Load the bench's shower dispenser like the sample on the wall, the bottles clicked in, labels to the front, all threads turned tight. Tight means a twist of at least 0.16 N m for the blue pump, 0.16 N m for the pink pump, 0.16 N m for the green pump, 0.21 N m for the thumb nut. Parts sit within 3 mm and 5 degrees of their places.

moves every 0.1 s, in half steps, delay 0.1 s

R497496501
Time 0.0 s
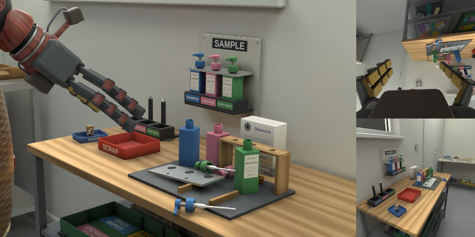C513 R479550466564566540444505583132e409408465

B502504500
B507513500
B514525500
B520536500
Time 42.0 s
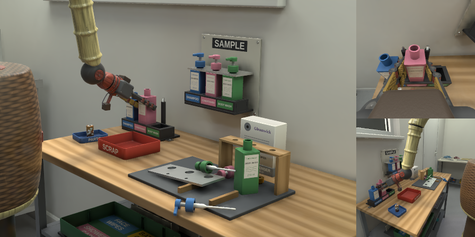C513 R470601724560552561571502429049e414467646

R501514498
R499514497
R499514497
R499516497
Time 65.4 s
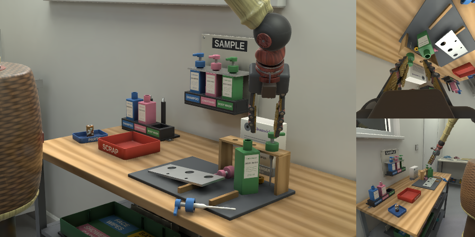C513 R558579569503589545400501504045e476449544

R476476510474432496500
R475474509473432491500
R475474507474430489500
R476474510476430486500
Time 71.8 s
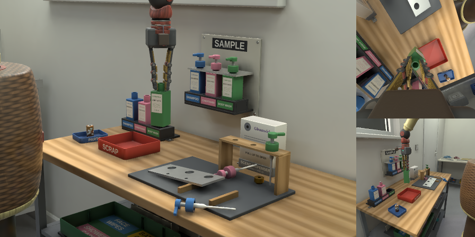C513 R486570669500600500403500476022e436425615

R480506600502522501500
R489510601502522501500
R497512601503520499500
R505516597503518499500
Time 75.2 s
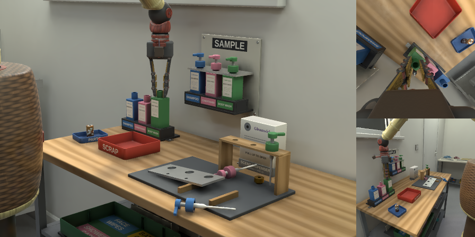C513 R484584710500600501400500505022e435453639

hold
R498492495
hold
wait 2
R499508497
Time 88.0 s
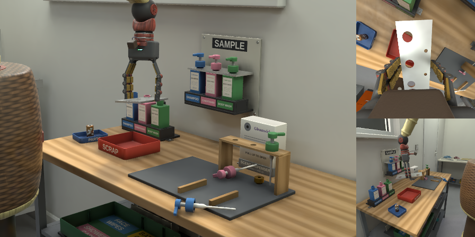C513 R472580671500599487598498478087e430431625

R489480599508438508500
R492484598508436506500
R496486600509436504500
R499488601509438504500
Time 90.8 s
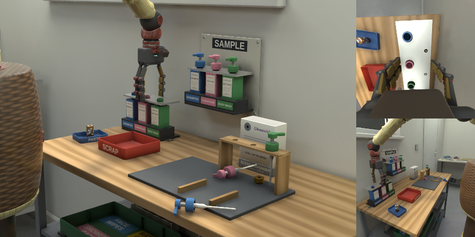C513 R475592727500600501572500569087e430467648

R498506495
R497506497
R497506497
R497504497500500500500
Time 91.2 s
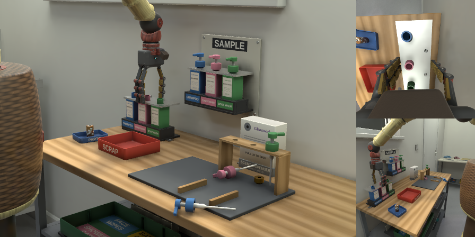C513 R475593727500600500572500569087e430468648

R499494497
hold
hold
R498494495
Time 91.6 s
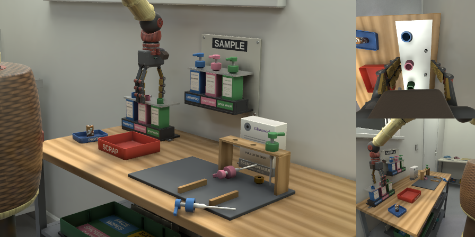C513 R475593727500600500572500569087e430468648

hold
hold
R498496495500500500510
hold
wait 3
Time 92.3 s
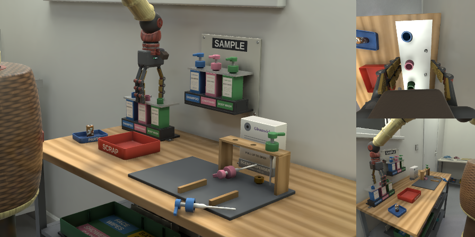C513 R475593727500600500572500569088e430468648

hold
hold
hold
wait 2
R498494495
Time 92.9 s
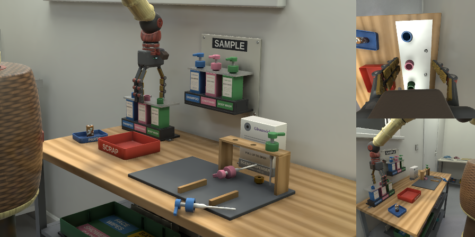C513 R475593727500600500572500569097e430468648

R499494493
hold
hold
hold
R499474493501502498500
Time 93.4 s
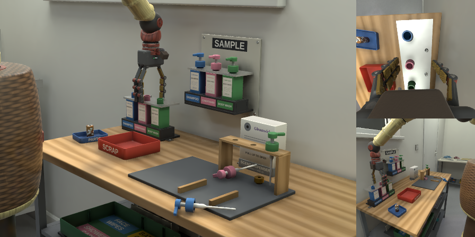C513 R475593726500600500572500569097e430468648

R502450484501504498496
R512436461502510494500
R521440433502516490491
R529450415503520486500
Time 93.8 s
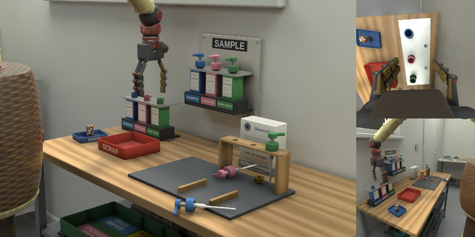C513 R476586723502600501575498566097e429458645

R533460410503524486487
R533474403503524488500
R533482403505524489495
R534490402506524490500
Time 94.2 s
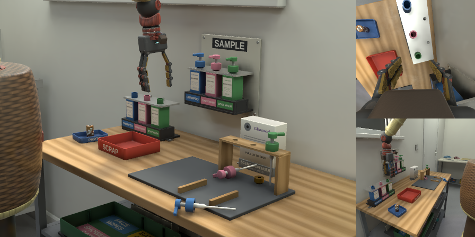C513 R483577704512599503584488552084e429441634

R534492402506524490493
R535496400508526490500
R536498402510526491493
R536500402511526494500
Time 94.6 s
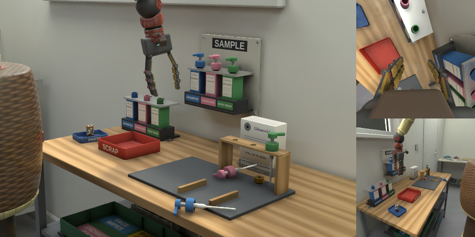C513 R491576683521598507591478535074e432431623

R536502402513526495493
R534506402513526495500
R534506402515528495493
R534506402516528498500
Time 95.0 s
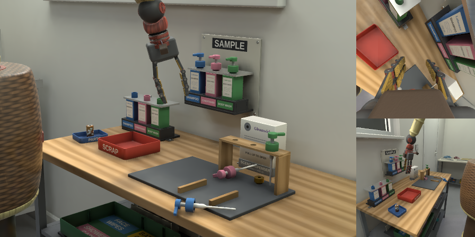C513 R499578662527596512595472514063e436427611

R534508402518528499493
R532512407518528499500
R532512412516528498494
R532514412517528501500
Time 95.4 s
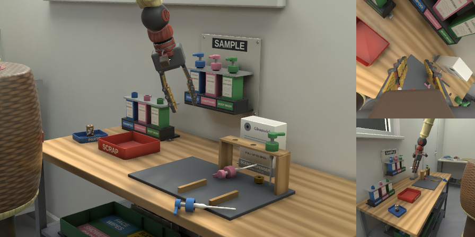C513 R508581639532593520595471486052e445425597

R534516408521530502495
R535520404524532504500
R534520402525532502497
R532522403528534501500
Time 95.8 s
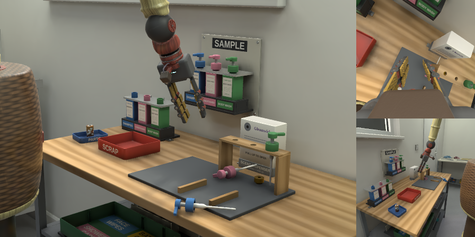C513 R515585622535590526590476464044e454426587

R531524405530534500500
R530530406530534500500
R531534409531532498500
R531540413530526495500
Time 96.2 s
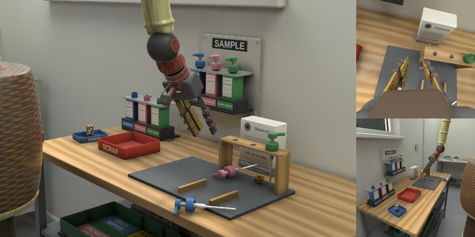C513 R522591601542583536578488438042e464434570

R531546415525520493500
R537546426519516491500
R550542441515510491500
R566530467509506493500
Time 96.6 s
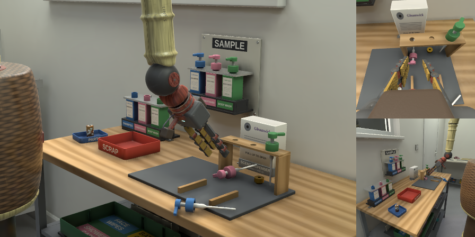C513 R532603581552572545566500425042e475453548

R576514495
R572512515
R562518523
R545526523
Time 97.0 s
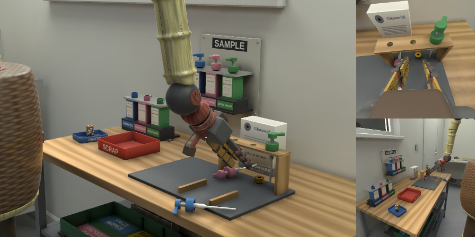C513 R548608580554570547565501424042e479461549

R530526521
R516516513
R504502506
hold
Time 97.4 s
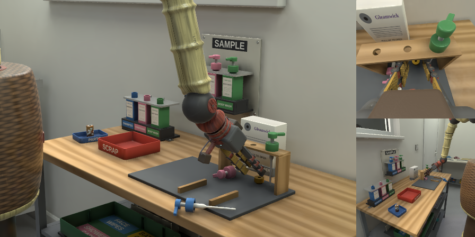C513 R554613583554570546565501424042e481466551

hold
hold
hold
hold
R498498506
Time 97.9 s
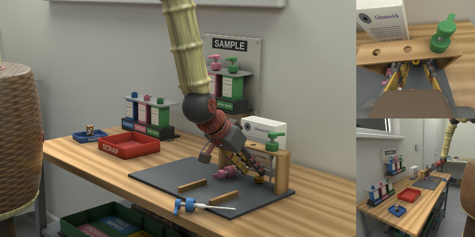C513 R554613583555570546564500424042e481466552

hold
hold
hold
R505504504
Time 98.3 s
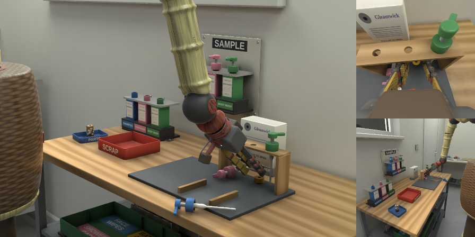C513 R554613584555570546564500424042e481466552

R511514509
R513516512
R511512511
R505508509
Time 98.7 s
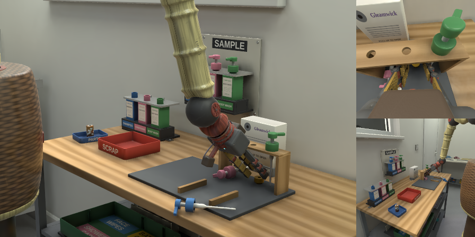C513 R557616586554570546565500424042e482471553

R504506506498502499500
R501502503
R497498501500500500500
R497496501
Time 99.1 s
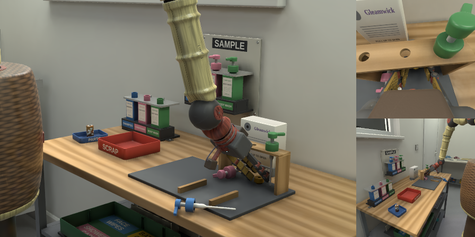C513 R558618587555570545564500423042e483472555

R497496501500500500481
hold
R497496501
hold
hold
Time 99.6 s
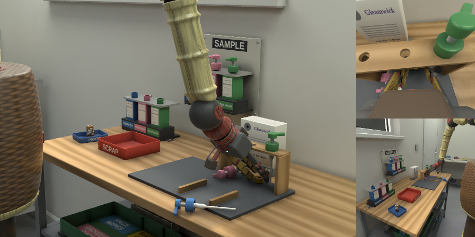C513 R558618587555570546564500423042e483472554

hold
hold
hold
hold
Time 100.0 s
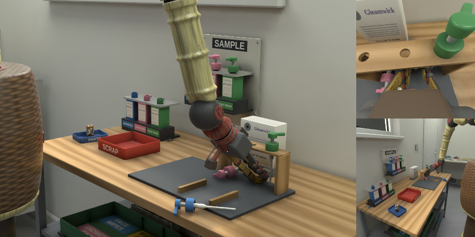C513 R558618587555570546564500423027e483472554

hold
hold
hold
R485496489
R471496477
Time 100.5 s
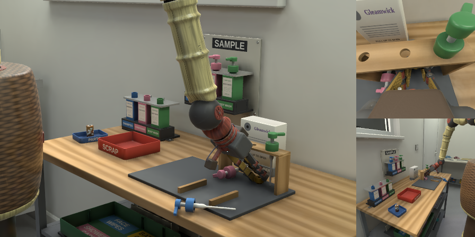C513 R558618587555570546564500423025e483472554

R463496470
R463496470
R463496470
R465496470
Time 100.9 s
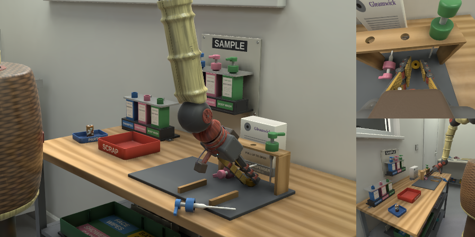C513 R550618579555570546564500423025e481470548

R468496474
R472494478500500500514
R481496488
hold
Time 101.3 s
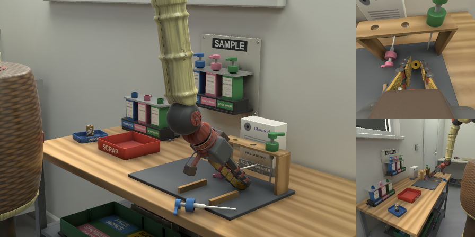C513 R545618574555570546564500423025e481469545

R497496501
hold
hold
hold
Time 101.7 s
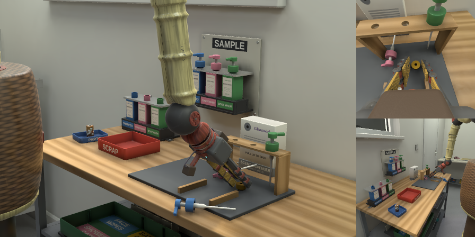C513 R544618574555570546564500423039e480468544

hold
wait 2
R486480492498500499500
R479466483491502501503
R488462487471506501500
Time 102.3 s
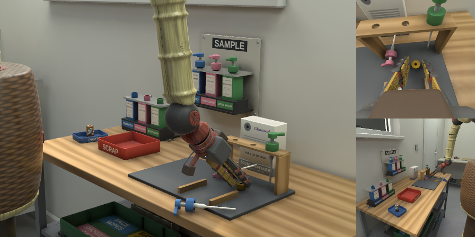C513 R544617573555571545564500423039e480467544

R499468497453510504506
R501476507455506510500
R500480511467502512500
R503484503475502513500
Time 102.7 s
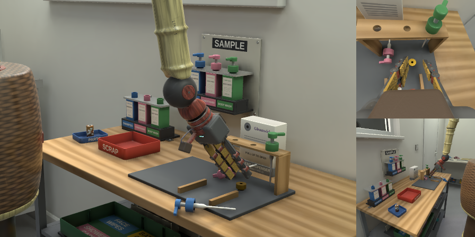C513 R543610572553582520561480423045e475453558

R504482500477502514500
R503480503477500514500
R504476510478490528500
R506472518481476546503
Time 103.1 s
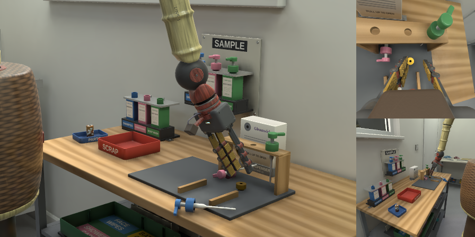C513 R544607572546589507562474426045e473449563

R507470514486470555500
R507472509491472554500
R504492506493480538500
R500516504496488520500
